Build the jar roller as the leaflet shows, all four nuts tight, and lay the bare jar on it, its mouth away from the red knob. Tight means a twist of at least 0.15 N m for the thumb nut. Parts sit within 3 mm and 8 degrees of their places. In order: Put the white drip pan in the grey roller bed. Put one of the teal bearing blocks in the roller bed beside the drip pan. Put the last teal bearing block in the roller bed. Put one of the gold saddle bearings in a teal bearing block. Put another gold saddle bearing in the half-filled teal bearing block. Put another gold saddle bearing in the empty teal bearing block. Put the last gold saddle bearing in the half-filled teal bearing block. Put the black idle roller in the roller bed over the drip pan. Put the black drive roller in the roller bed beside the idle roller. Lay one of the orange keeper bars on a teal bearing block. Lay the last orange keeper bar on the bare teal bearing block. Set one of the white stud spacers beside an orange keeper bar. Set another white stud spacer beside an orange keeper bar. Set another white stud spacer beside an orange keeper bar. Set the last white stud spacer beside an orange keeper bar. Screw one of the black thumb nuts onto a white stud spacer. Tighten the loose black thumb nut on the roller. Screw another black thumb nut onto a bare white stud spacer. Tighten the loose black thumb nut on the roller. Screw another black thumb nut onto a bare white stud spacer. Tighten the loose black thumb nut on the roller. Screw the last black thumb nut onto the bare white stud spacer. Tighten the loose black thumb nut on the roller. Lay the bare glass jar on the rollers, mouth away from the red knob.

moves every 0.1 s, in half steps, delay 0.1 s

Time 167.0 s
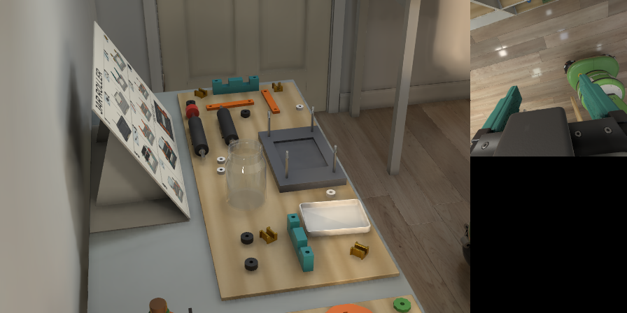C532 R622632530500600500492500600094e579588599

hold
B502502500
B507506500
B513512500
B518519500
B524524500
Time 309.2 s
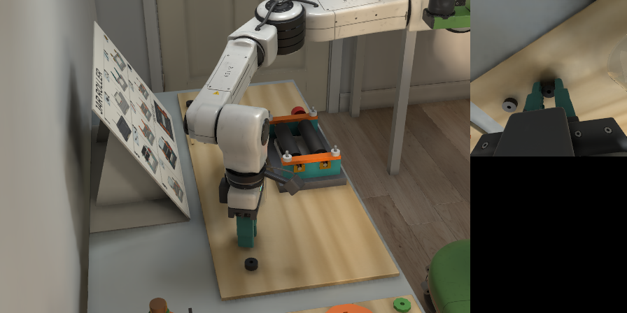C532 R503696487500600500518500598021e522625566

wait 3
R500476500
R500450500
R500420500
R502406502
R505394507
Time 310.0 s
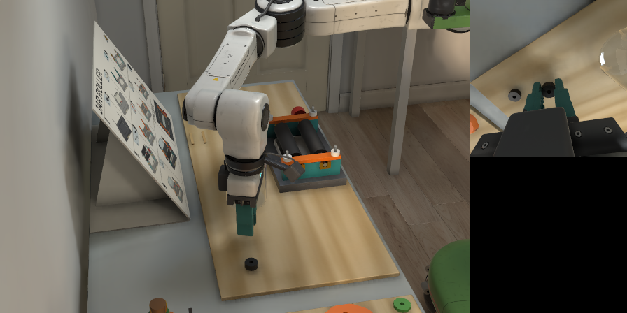C532 R503687487500600500518500598021e522620567

R509396520
R520410544
R530428567
R539452585
R546468594
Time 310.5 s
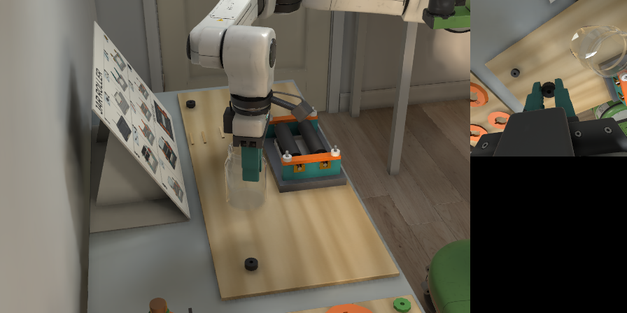C532 R507663495499600500518500598021e521606577

R547478598
R547482598
R545490598
R544502594e522508594
R535530574
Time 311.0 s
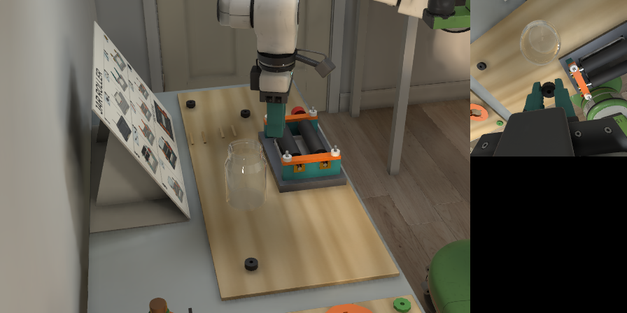C532 R519657520499600500518500598021e525601603

R523556548
R513560522
R505548509
R502526502
R500508500
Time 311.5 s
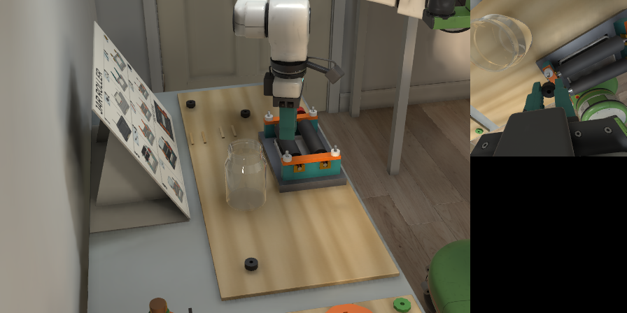C532 R524668532500600500518500598021e527608614

hold
hold
R500500500
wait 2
R500512500
R500526500
R500528500
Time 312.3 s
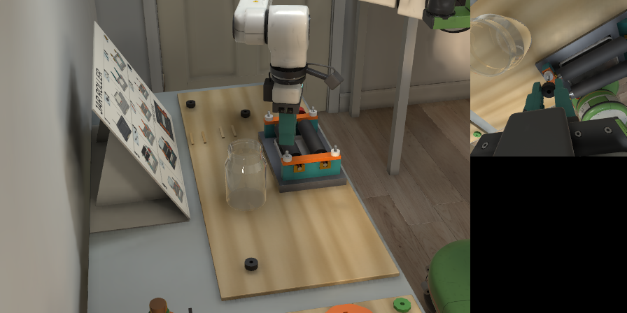C532 R524671532500600500518500598021e527609614

R500520500
R500516500
R500514500
R500514500
R500512500
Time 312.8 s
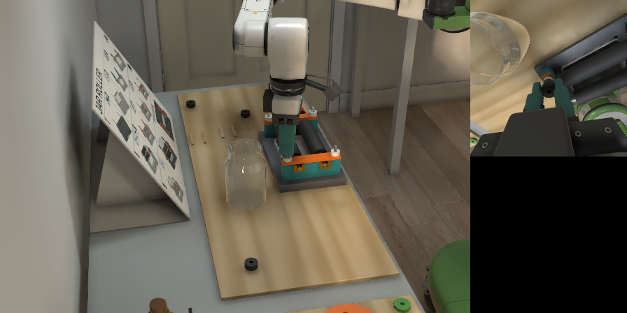C532 R524676532500600500518500598021e527613614

R500508500
hold
hold
R502500500500544500500
R502500500500590500500
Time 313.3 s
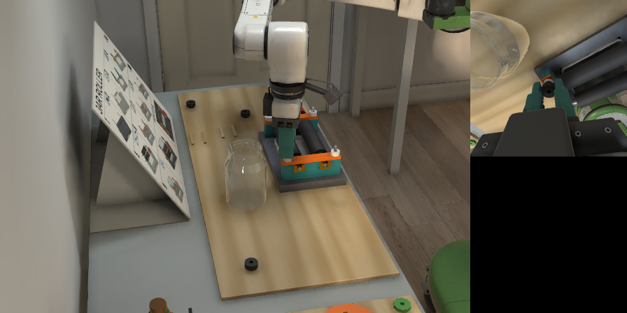C532 R524678532500600500521500598021e526614614

R502500500500610500500
R502500500500610500500
R502500500500610500500
R502500500500610500500
R502500500500612500500
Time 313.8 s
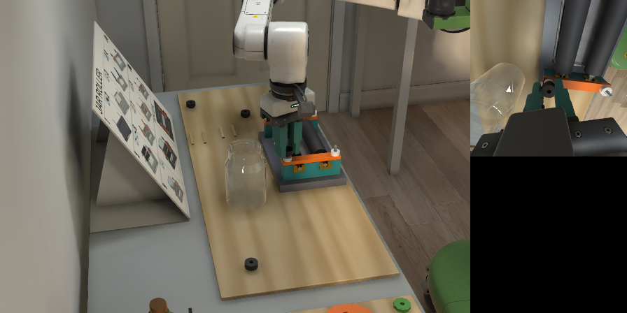C532 R524678532500600500593500538021e527612614

R502500500500612500500e500502500
R502500500500610500500
R502500500500610500500
R502500500500612500500
R502500500500612500500
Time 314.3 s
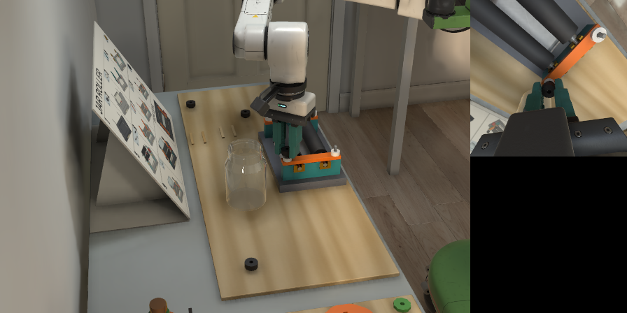C532 R524678532500600500582500443021e527611614

R502500500502610500500
R502500500502610500500
R502500500502612500500
R502500500502612500500e500494500
R502500500502610500500
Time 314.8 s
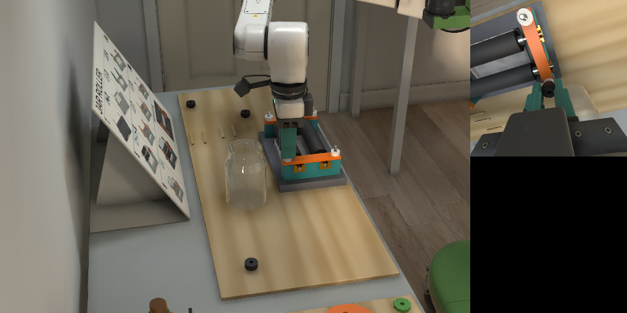C532 R524678532500600500495500400021e527609614

R502500500502610500500
R502500500502612500500
R502500500500612500500e500496500
R502500500500610500500
R502500500500604498500
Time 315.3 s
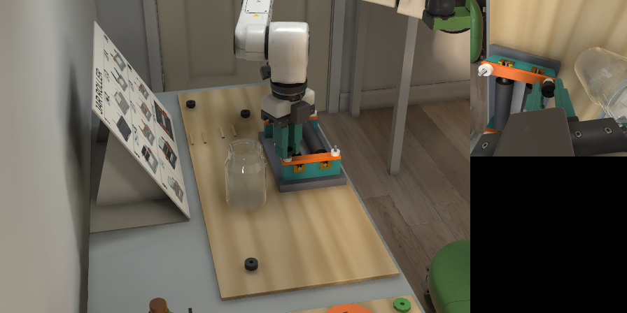C532 R524678531500600500413500450021e527607613

R502500500500568498500
hold
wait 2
R502500500500500500510
R502500500500500500508
hold
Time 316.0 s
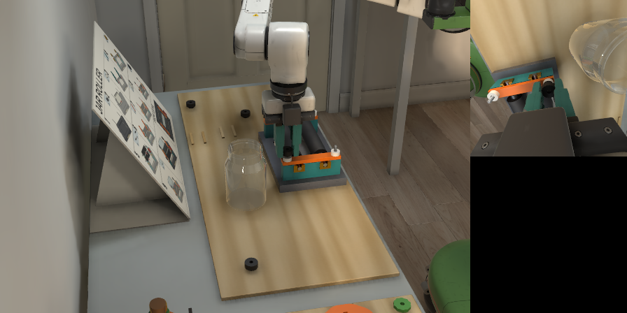C532 R524678531500600500401500488021e527606613

hold
hold
hold
R500498500500474500500
R500498500500430500500
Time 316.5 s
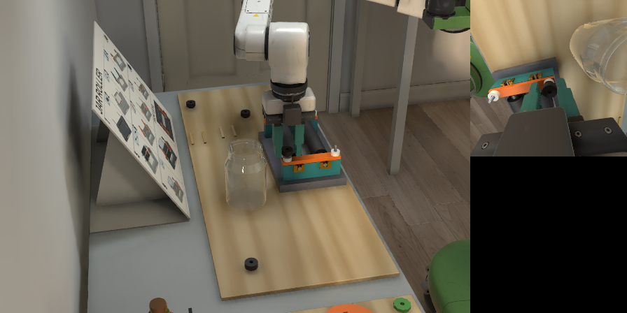C532 R524678532500600500401500486029e527606613

R500498500500398500500
R500500502500388500500
R500500500500386500500
R500500500500384500500
R500498500500384500500
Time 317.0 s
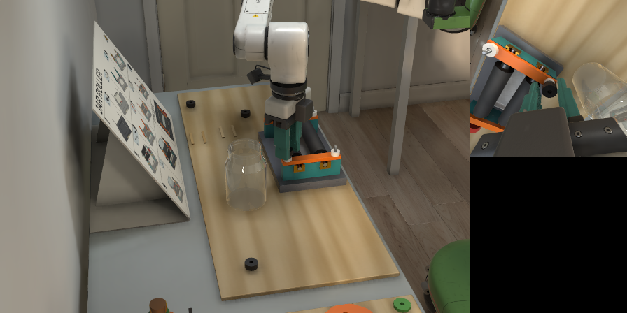C532 R524678532500600500451500413029e527608613

R500500500500386500500
R500500500500386500500
R500500500500386500500
R500498500500386500500e499512504
R500498500500386500500
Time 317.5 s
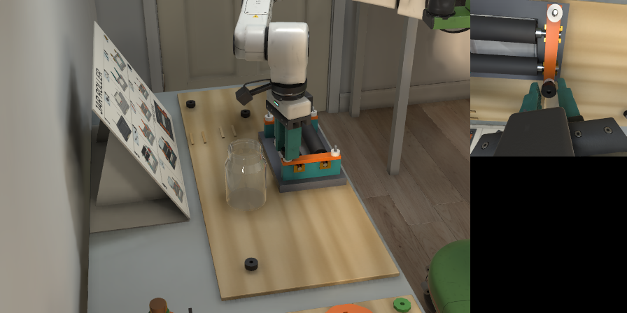C532 R524678532500600500550500413029e527610613

R500500500498384500500
R500500500498384500500
R500500500500386500500
R500498500500386500500
R500498500500386500500
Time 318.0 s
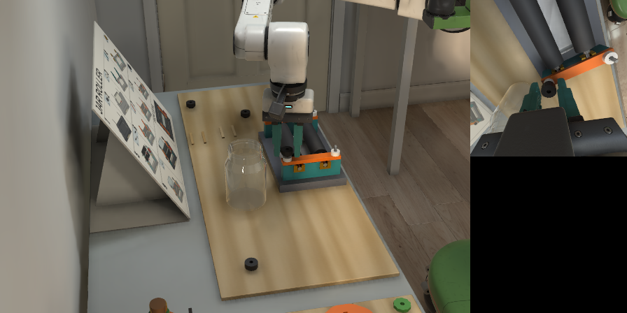C532 R524678532500600500600500499029e527612614

R500500500500386500500
R502500500500384500500
R502500500500384500500
R500500500500386500500
R500500500500386500500
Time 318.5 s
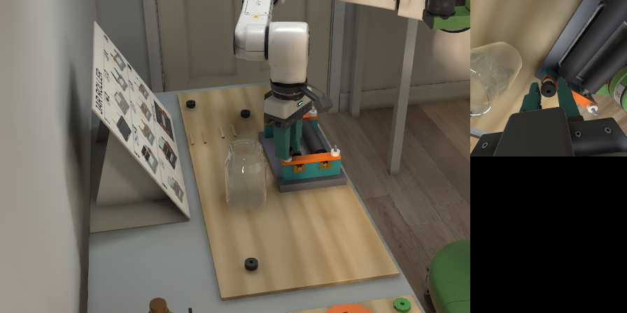C532 R524678532500600500552500586029e527613614

R500498500500386500500
R500498500500386500500
R500500500500384500500
R502500500500384500500e500514502
R502500500500386500500
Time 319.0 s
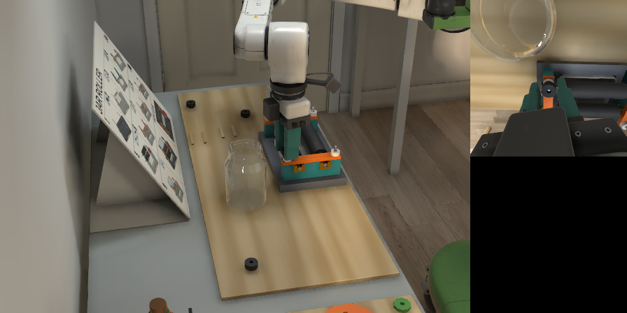C532 R524678532500600500453500588029e527613614

R500500500500386500500
R500500500500410500500
R500498500500454500500
hold
hold
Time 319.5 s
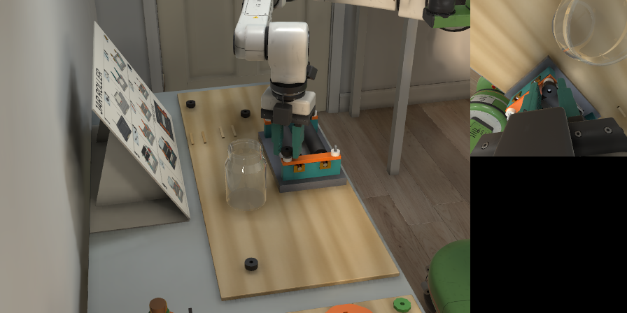C532 R524678532500600500406500535029e527615614

R500500500500500500485
hold
hold
hold
hold
hold
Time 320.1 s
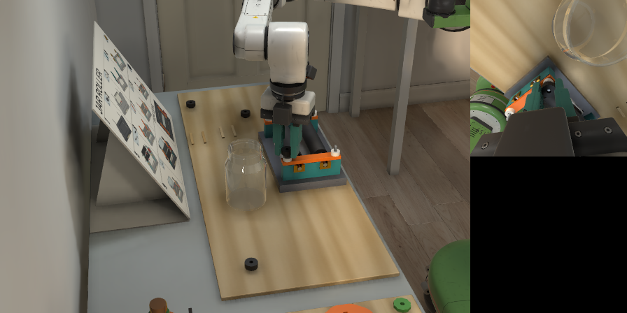C532 R524678532500600500406500535022e527615614

R502500500500526500500
R502500500500570500500
R502500500500602500500
R502500500500612500500
R500500500500614500500
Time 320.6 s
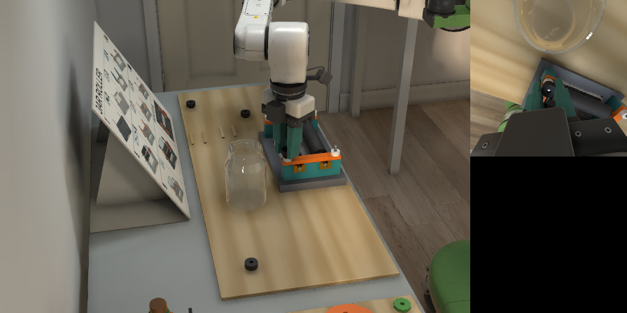C532 R524678532500600500437500577022e527614614

R500500500500614500500
R500500500500614500500
R500500500500616500500
R500500500500616500500
R502500500500614500500
